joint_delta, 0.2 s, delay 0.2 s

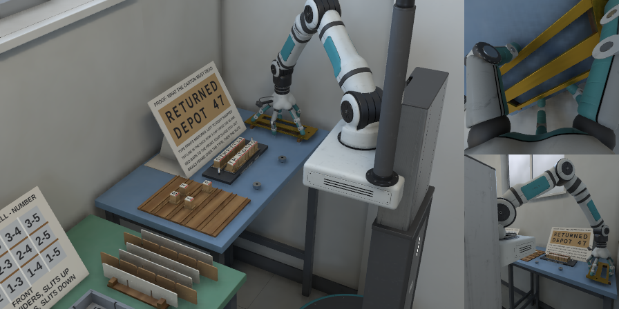R joints 41 48 95 -4 36 57, 490 -381 18, 0 -5 -100, -6 -100 5, 102, tips 0 -63 147, 110 -37 131, 33 46 146, -34 46 147, -110 -36 131. Torso joints 754. Base. Camera -392 1678 1220, 41 -76 -51, -88 -47 -1

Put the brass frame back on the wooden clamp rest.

R501504497505501494501t500499500i500500501m501500500r499500500l500500501 B500500500
